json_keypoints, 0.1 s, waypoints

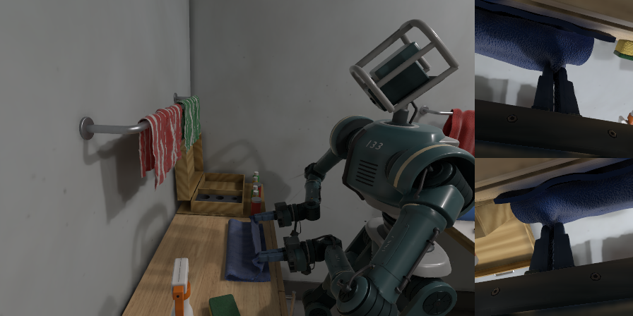R 402 -158 53, 98 -2 -17, 2 100 2, 3. L 409 81 55, 99 -2 -16, 2 100 1, 4. Base. Camera 513 781 585, -2 -95 -30, -100 1 3
{"right": {"points": [284.3, -155.8, 73.4, 402.2, -169.6, 52.5, 402.7, -146.2, 53.0]}, "left": {"points": [290.8, 83.0, 74.4, 409.5, 92.7, 55.0, 409.0, 68.6, 54.8]}, "base": [0.0, 0.0, 0.000]}

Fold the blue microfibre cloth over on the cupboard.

{"right": {"points": [290.2, -156.4, 58.1, 408.2, -168.3, 36.9, 408.6, -148.3, 37.4]}, "left": {"points": [297.5, 82.4, 59.0, 416.2, 92.9, 39.7, 415.6, 67.3, 39.5]}, "base": [-0.1, 0.0, 0.000]}
